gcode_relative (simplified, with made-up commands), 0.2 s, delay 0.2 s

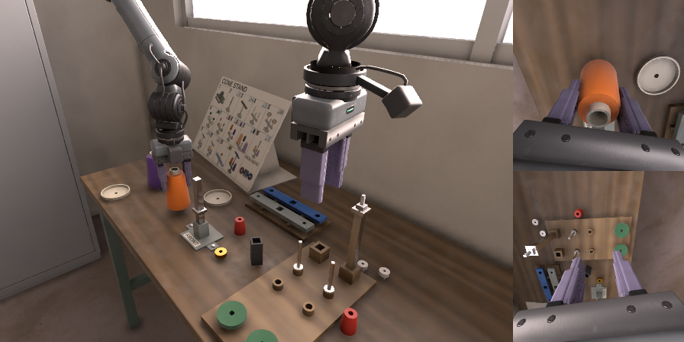R 298 -338 308, 0 0 -100, -98 -21 0, 42. L 290 149 93, 0 0 -100, 98 -22 0, 52. Base. Camera -9 -592 528, 54 70 -46, 80 -61 1

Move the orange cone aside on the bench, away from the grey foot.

T1 G91 G1 X0.1 Y-0.3 Z0.0
T2 G91 G1 X-30.5 Y20.6 Z0.8 A0.0 B0.0 C0.0 S41.9
